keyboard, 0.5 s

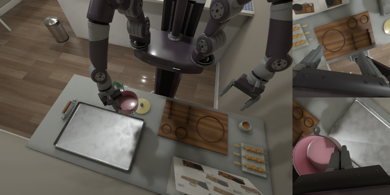R -153 635 283, 20 94 -27, -84 2 -54, 8. L 398 567 289, -24 95 -22, -71 -2 70, 94. Base. Camera 890, -1 88 48, 100 1 0

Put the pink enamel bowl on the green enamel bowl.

R> d2 s1 x8 L> d2 f1 s2 B -50 -105 9.8
